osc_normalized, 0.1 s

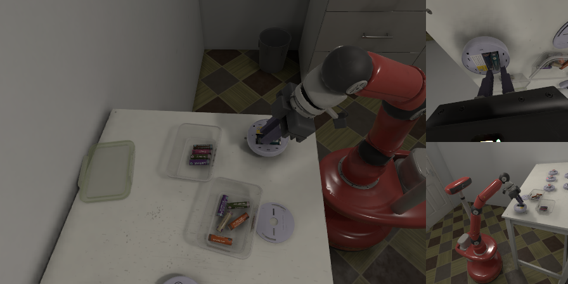R 502 220 1011, 50 2 -87, -10 99 -4, 17. Camera 550 576 1519, 12 -54 -83, -99 -11 -7

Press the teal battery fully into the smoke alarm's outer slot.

[-0.003, -0.001, 0.025, -0.147, -0.019, 0.238, 0.69]
